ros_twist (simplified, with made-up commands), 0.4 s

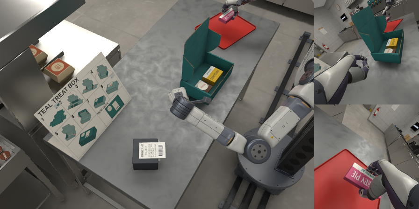R 615 -339 946, 0 0 -100, 98 -21 1, 51, tips 14 13 124, 21 78 125, 4 79 125, -13 78 121, -28 90 109. L 516 431 997, -1 -24 -97, -66 73 -17, 0, tips 33 -78 94, 29 -110 121, 6 -40 64, -10 -37 59, -22 -38 54. Base. Camera 226 1114 2010, 31 -49 -81, -85 -53 0

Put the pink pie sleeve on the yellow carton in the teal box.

right_twist: {linear: {x: -0.173, y: 0.254, z: 0.014}, angular: {x: 0.00, y: 0.00, z: 0.16}}
right_gripper: {position: 0.036}
right_thumb: {thumb_x: 0.000, thumb_y: 0.000, thumb_z: 0.000}
right_index: {index_x: 0.000, index_y: 0.000, index_z: 0.000}
right_middle: {middle_x: 0.000, middle_y: 0.000, middle_z: 0.000}
right_ring: {ring_x: 0.000, ring_y: 0.000, ring_z: 0.000}
right_little: {little_x: 0.000, little_y: 0.000, little_z: 0.000}
left_twist: {linear: {x: 0.000, y: 0.000, z: 0.000}, angular: {x: 0.00, y: 0.00, z: 0.00}}
left_gripper: {position: 0.000}
left_thumb: {thumb_x: 0.000, thumb_y: 0.000, thumb_z: 0.000}
left_index: {index_x: 0.000, index_y: 0.000, index_z: 0.000}
left_middle: {middle_x: 0.000, middle_y: 0.000, middle_z: 0.000}
left_ring: {ring_x: 0.000, ring_y: 0.000, ring_z: 0.000}
left_little: {little_x: 0.000, little_y: 0.000, little_z: 0.000}
cmd_vel: {linear: {x: 0.000, y: 0.000}, angular: {z: 0.000}}
